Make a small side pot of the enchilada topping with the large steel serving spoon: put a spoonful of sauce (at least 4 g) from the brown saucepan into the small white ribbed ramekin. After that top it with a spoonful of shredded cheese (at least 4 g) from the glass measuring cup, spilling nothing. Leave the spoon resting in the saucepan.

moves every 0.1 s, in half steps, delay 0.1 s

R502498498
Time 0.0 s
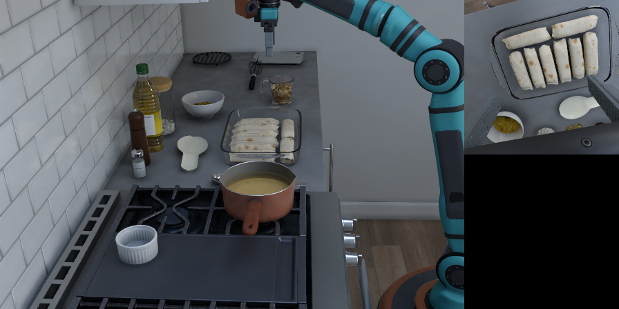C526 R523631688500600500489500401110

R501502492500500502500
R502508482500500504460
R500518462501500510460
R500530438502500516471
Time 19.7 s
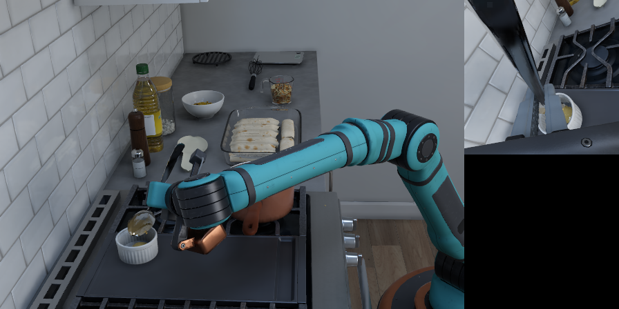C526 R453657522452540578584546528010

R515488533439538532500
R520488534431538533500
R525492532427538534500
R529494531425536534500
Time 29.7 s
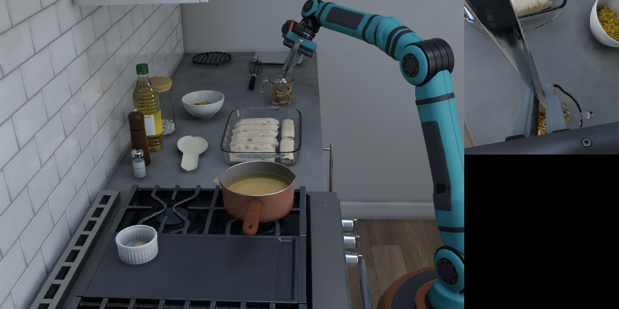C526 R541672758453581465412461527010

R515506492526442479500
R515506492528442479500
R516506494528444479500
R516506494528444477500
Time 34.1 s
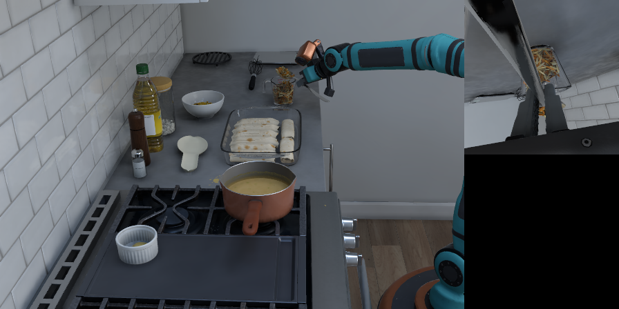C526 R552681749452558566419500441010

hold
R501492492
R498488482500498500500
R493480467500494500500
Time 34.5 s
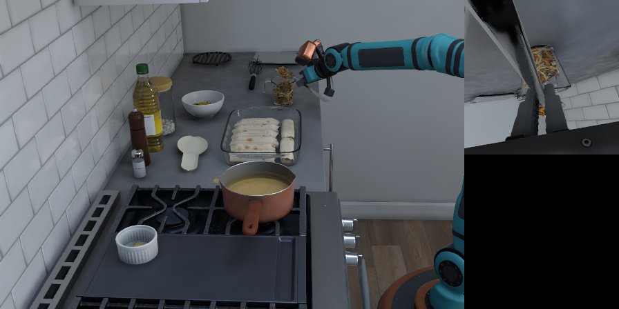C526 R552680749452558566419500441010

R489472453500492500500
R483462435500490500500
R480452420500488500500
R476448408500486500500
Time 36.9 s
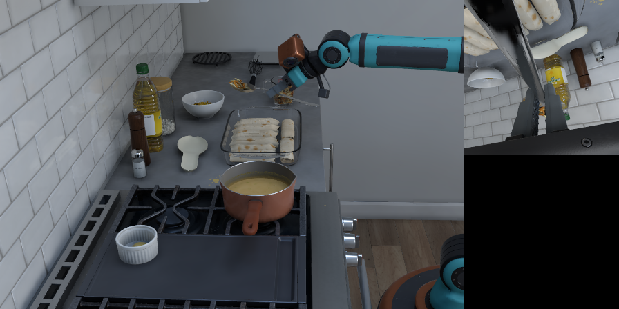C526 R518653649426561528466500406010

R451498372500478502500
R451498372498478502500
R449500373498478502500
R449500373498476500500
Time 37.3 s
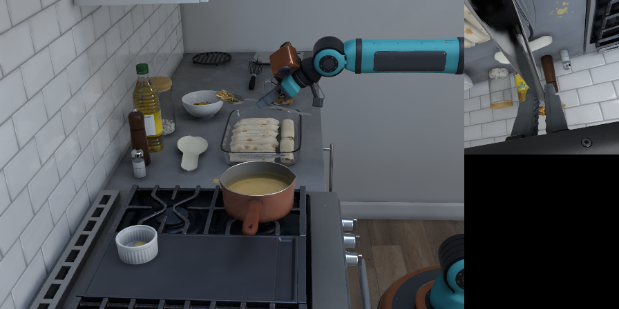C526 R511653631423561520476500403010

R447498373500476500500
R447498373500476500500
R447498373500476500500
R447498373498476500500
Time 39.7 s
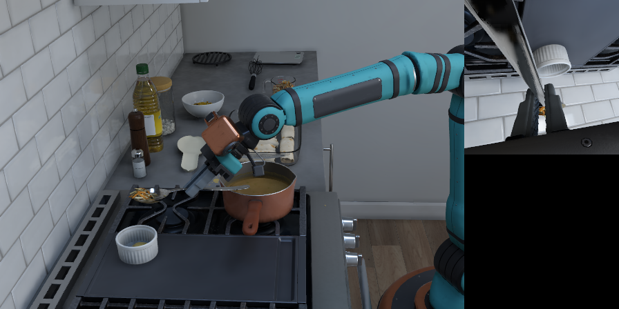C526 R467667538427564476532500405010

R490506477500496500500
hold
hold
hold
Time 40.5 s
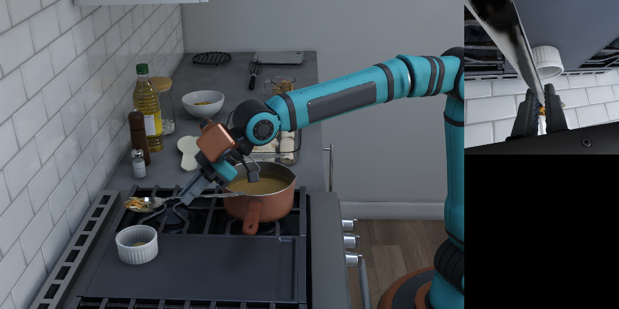C526 R465668534428565474534500406010

R503496506
hold
hold
hold
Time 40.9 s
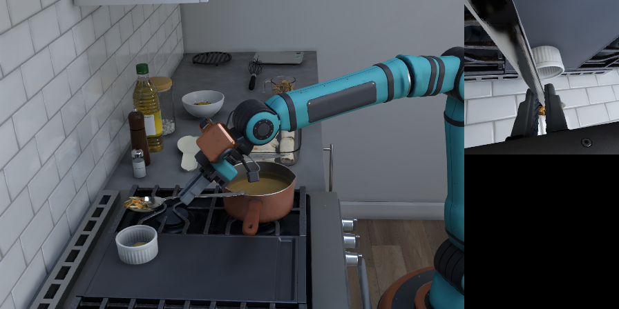C526 R465668534428565474534500406010

hold
R504498502500500496500
R504500502501500492500
R506504501505500485500
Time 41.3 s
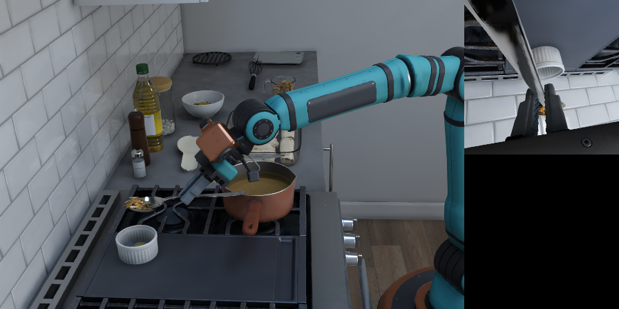C526 R465669534430566474534500406010

R508506503508500479500
R508510503509500475500
R508510503511500473500
R506512501511500471500
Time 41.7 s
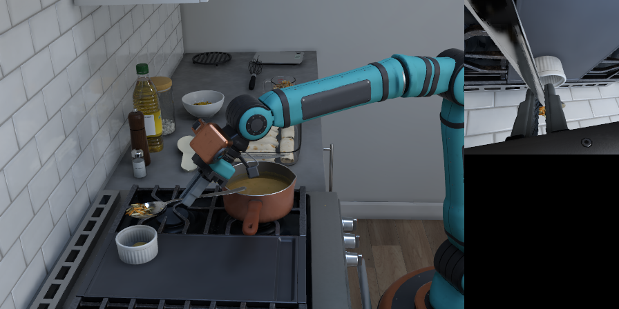C526 R466670534437574477534500406010

R504512502511498469500
R502510500511498469500
R500504500513498471500
R498496500515498472500
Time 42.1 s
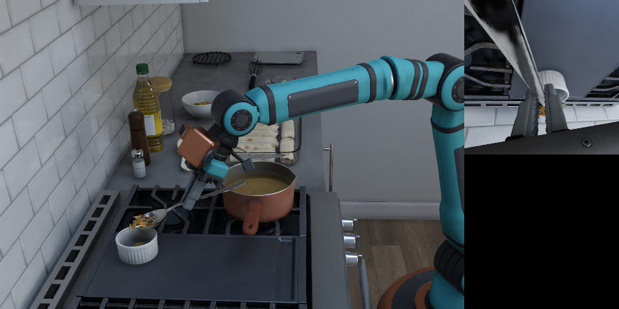C526 R466673534452586482535500406010

R494488501517498474500
R490482503520496476500
R488480503522496478500
R488480503524492479500
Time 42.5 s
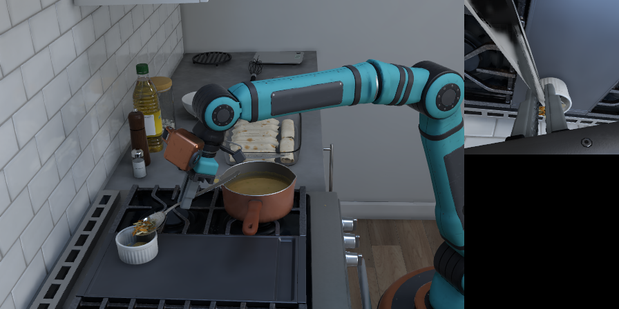C526 R465672534465593490537504407010

R490482501524490483500
R488484501527488487500
R488484503527488489500
R488486503527486491500
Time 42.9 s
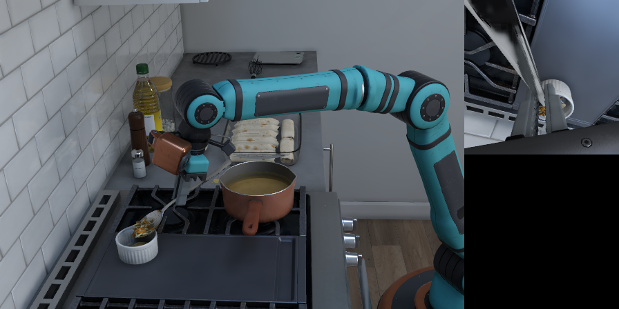C526 R463669534475597502543513411010

R488488503527484491500
R488488501529482493500
R488488499531482493500
R488490497534480495500
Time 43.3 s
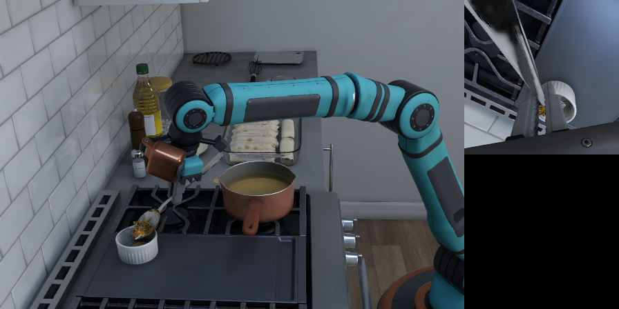C526 R460667534479596517553526419010

R487490495536480496500
R487492493536478496500
R487490493538476496500
R485490493538474496500
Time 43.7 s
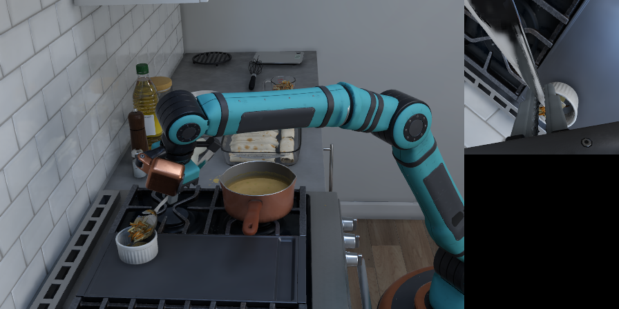C526 R458667533479592532561538431010

R487488491540474496500
R487486489542472496500
R487484487544470494500
R486482485544468494500
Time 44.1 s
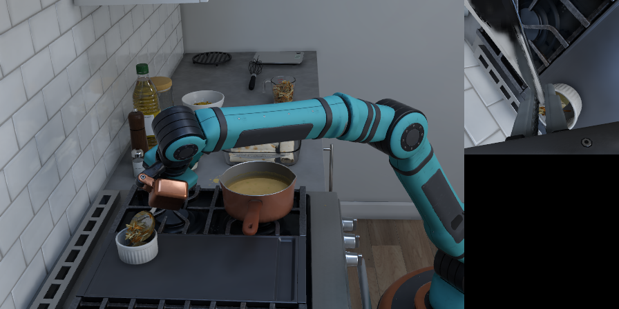C526 R455665532475584548572549451010

R486482485544466494500
R488482481543466492500
R488484479545466491500
R490484479545468489500
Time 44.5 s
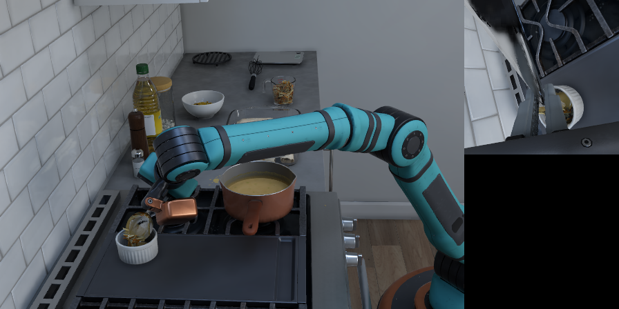C526 R452663528467570564582555483010

R490484477545468489500
R492484477545468489500
R492484477545468489500
R495486474545468489500
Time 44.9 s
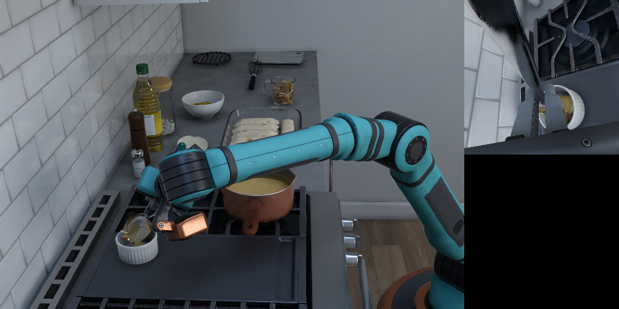C526 R450661524459554573586550512010

R495484474545470487500
R497486474543472486500
R498486476541474486500
R498488482533478489500
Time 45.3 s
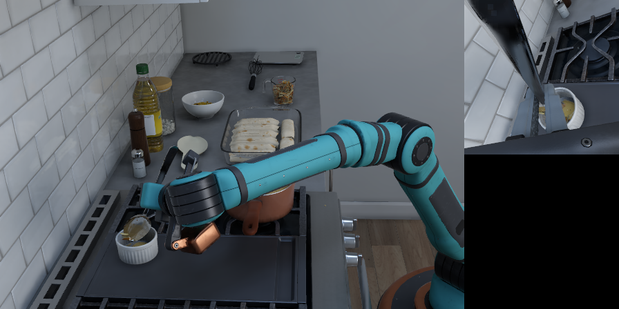C526 R449659520450539577585537537010

R499490488523484492500
hold
hold
hold
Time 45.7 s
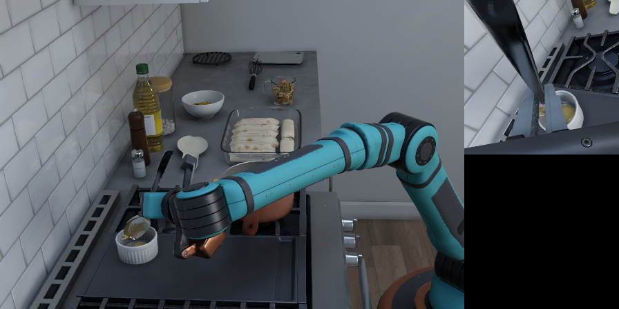C526 R449658518446533577584529546010

hold
R502494502500500500500
hold
hold
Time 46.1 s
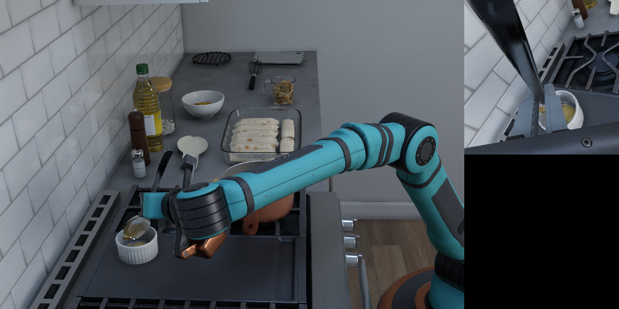C526 R449658518446533577584529546010

hold
hold
hold
hold
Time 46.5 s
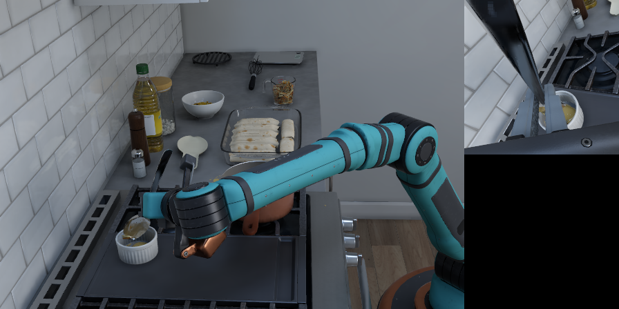C526 R449658518446533577584529546010

hold
hold
hold
hold
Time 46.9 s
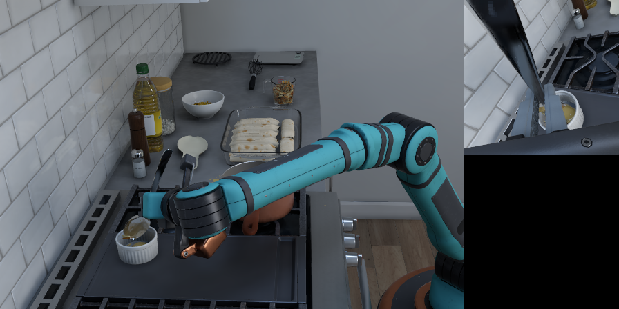C526 R449658518446533577584529546010

hold
hold
hold
hold
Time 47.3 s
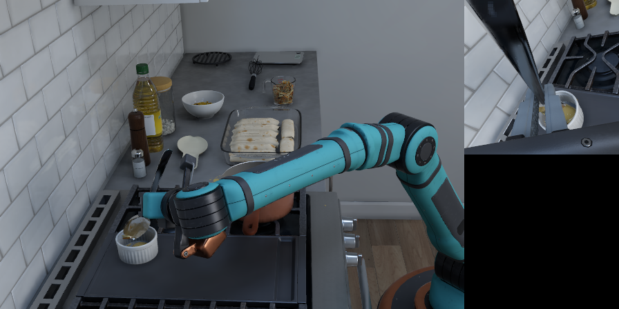C526 R449658518446533577584529546010

hold
hold
hold
hold
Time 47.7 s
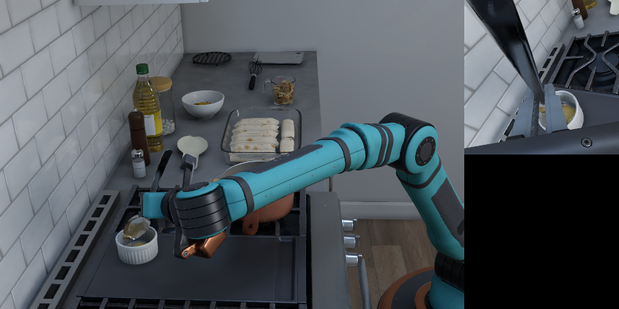C526 R449658518446533577584529546010

hold
hold
hold
hold
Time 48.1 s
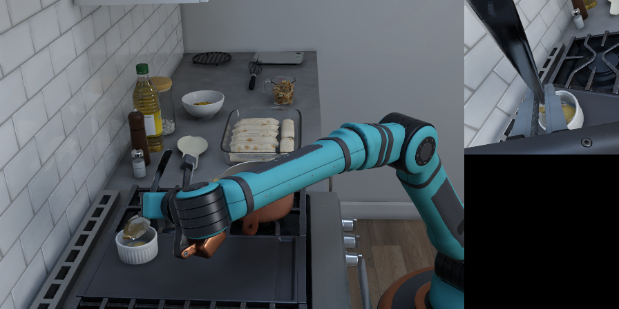C526 R449658518446533577584529546010

hold
hold
hold
hold
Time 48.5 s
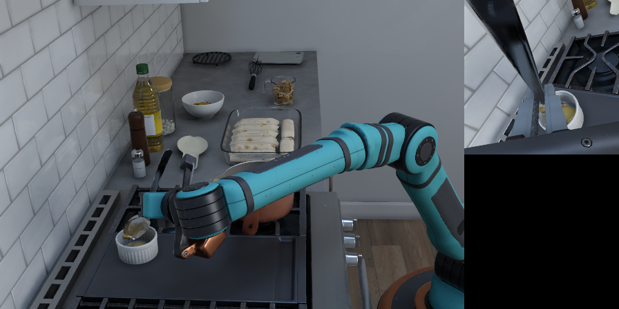C526 R449658518446533577584529546010

hold
hold
hold
hold
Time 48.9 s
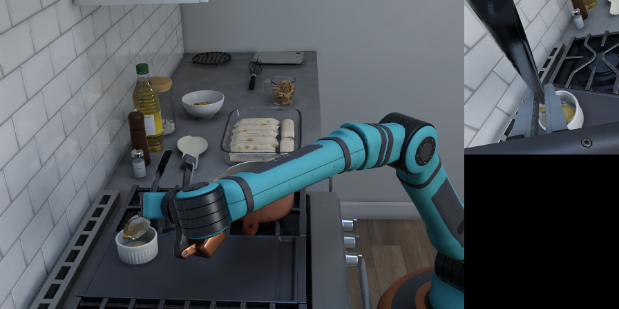C526 R449658518446534577584529546010

hold
hold
hold
hold
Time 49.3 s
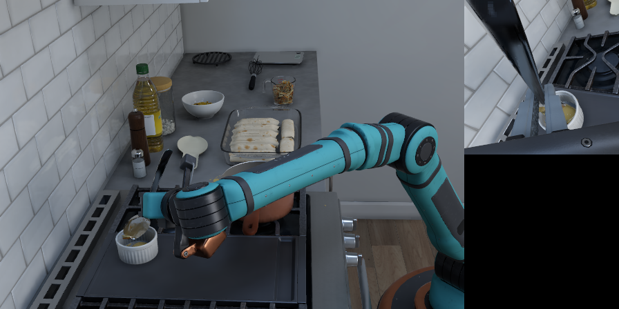C526 R449658518446533577584529546010

hold
hold
hold
hold
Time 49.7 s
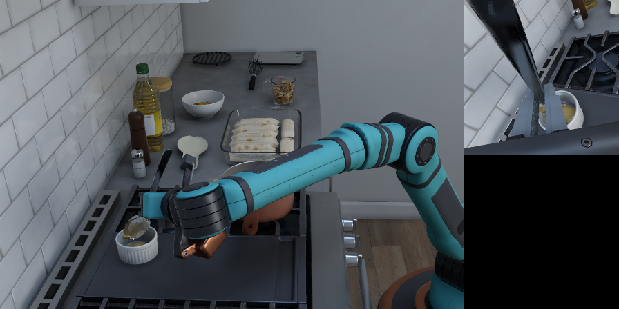C526 R449658518446533577584529546010

hold
hold
hold
hold
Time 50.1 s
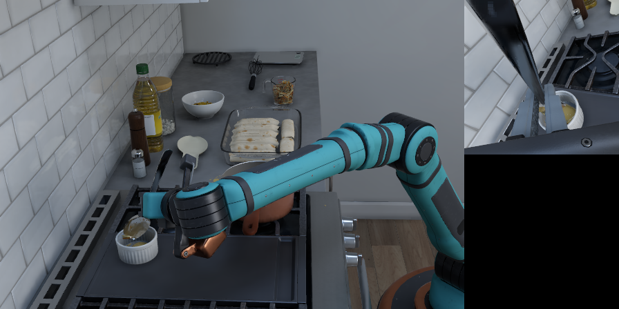C526 R449658518446533577584529546010

hold
hold
hold
hold
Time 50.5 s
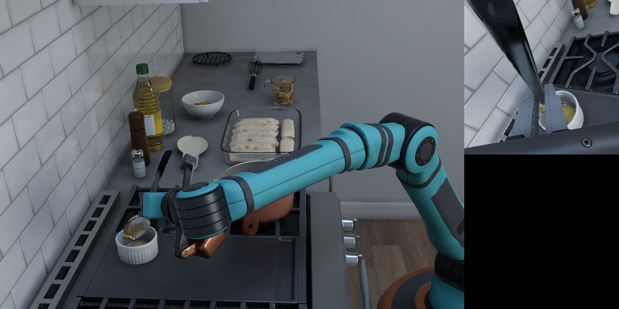C526 R449658518446533577584529546010

hold
hold
hold
hold
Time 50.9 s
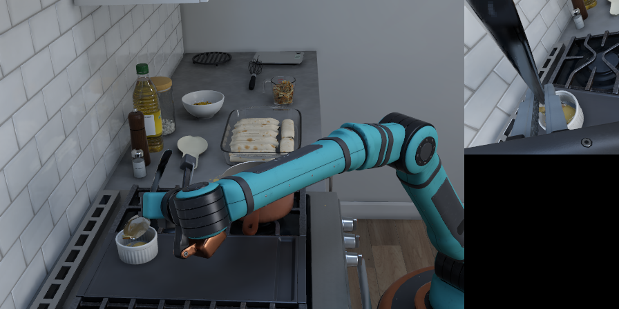C526 R449658518446533577584529546010

hold
hold
R505496506496504502500
R507494507491508507500
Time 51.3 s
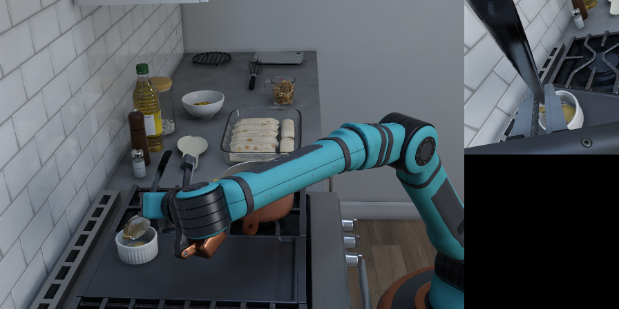C526 R449658518446534577584529546010

R512490515479516514500
R516486520468524521500
R519484530455534527500
R520484536443540528500
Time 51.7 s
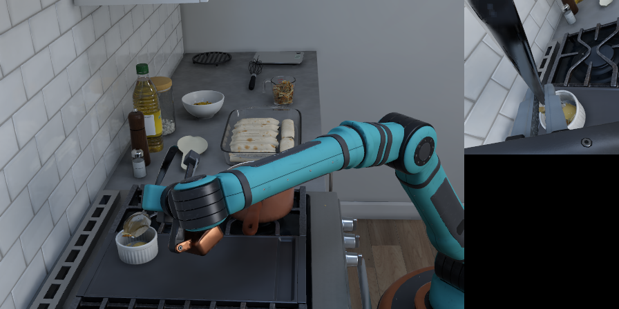C526 R451657521451540578585544530010

R516482541436544525500
R514482541434548521500
R514484537433550515500
R512486535433554513500
